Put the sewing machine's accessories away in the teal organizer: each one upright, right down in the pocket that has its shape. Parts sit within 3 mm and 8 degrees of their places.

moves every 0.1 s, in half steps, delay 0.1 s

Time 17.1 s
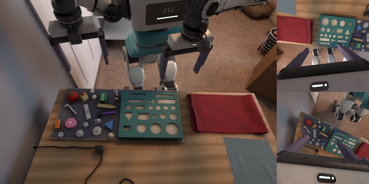C556 R453605358500600500597500523128e406555414 L539613354500600500403500477128e599557397

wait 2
R496500500500504500500
R488502498499508498500
R482504499499514498500e491510510
R476506499499518498500e489510515
R473508498498524496500e486514519
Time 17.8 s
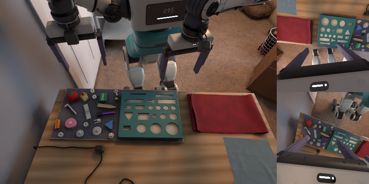C556 R450606358501600500599499517128e404556415 L539613354500600500403500477128e599557397

R467512498498528494500e482522520
R462516498498532496500e482524520
R463520500500536494500e482530518
R463524500501538493500e482532518
R465528499503538492500e481538517
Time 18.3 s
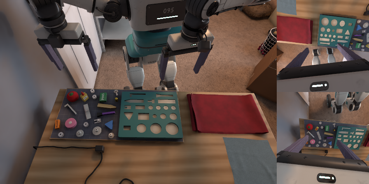C556 R441610358506600498599494488128e400563421 L539613354500600500403500477128e599557397

R469534498503540492500e482542514
R475540497505540491500
R481542495505540491500e486546503
R489546494507538491500e487554499
R496548491508536493500e491554489
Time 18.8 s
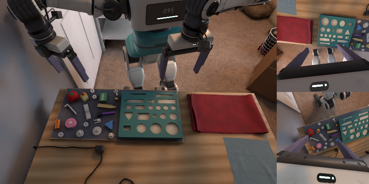C556 R434620357514599498587487452128e395575424 L539613354500600500403500477128e599557397

R504548488508534494500e495550483
R512546487510532494500e498544479
R519544483509530496500e499542472
R525540481508528499500e505536464
R528536480509524501500e508532462
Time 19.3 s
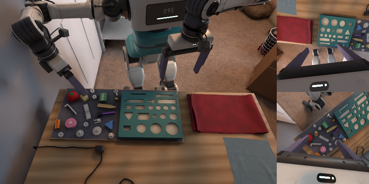C556 R436633353520598501566487426128e394588419 L539613354500600500403500477128e599557397

R530532479508522503500e512528461
R530526479507522506500e514516460 Le500498500
R530520477505520507500e514510460
R528514473502520510500e517502458 Le498500501
R525512477503516512500e516498461
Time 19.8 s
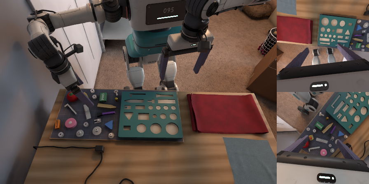C556 R444640347517598503548495413128e397595408 L539613354500600500403500477128e599557397

R520506481500514511500e515494468 Le498498501
R517504482500514511500e512492471
R514500481497512510500e512490476 Le498498501
R511500485497510510500e514488481
R508498488497510510500e511488485
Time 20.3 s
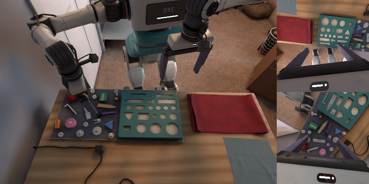C556 R449642342507600502536500407128e401593399 L539613354500600500403500477128e599556398

R504498490497508508500e508488488
R503498490498506505500
R502498495499504503500
R501500497
hold
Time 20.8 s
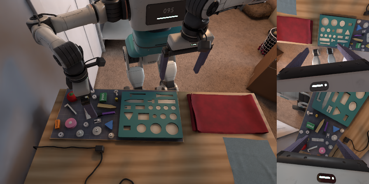C556 R450642339500600500529500404128e403591395 L539613354500600500403500477128e599556398

hold
R511504511500500500460 L510500504
R526514526500500500460 L527500513
R556534553501500502460 L554500527
R581556577 L581500538
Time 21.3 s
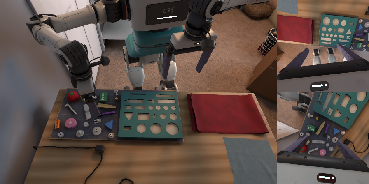C556 R455644343500600500529500404128e403591396 L543613356500600500403500477128e602556398

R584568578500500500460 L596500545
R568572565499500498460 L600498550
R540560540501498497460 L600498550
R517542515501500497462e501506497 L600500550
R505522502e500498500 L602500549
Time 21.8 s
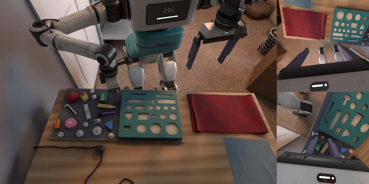C556 R471661359500600500529500404034e405595393 L570613368499600499403499477128e628558410

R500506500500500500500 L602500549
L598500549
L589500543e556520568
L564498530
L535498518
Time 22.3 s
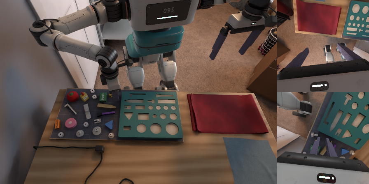C556 R472663359500600500529500404026e405595393 L596613381499600499403499477128e649564429

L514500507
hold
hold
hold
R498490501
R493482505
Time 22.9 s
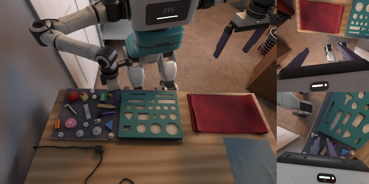C556 R472663359500600500529500404026e405595393 L598613383500600500403500477128e651565433

R478488515
R463500526
R463510526 L500500500
R473514520
R487510510
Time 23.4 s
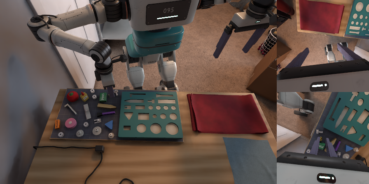C556 R465661364500600500529500404026e400594401 L598613383500600500403500477128e651565433

R495504504
hold
hold
R499512498
R499524498
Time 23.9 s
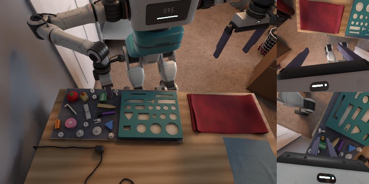C556 R463663365500600500529500404026e399594404 L598613383500600500403500477128e651565433

R500526500
R500522500
R500514500
hold
hold
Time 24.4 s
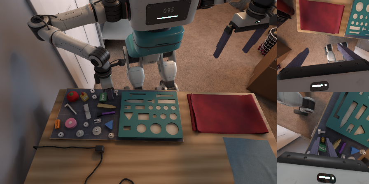C556 R463669365500600500529500404026e399595403 L598613383500600500403500477128e651565433

R500498500500500500484
hold
hold
hold
hold
hold
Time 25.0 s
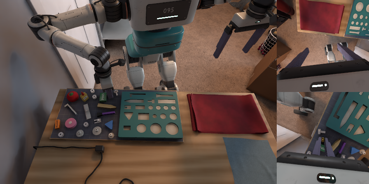C556 R463668365500600500529500404014e399595403 L598613383500600500403500477128e651565433

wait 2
R502480499
R508458494
R534450482
R564454465
R592468449
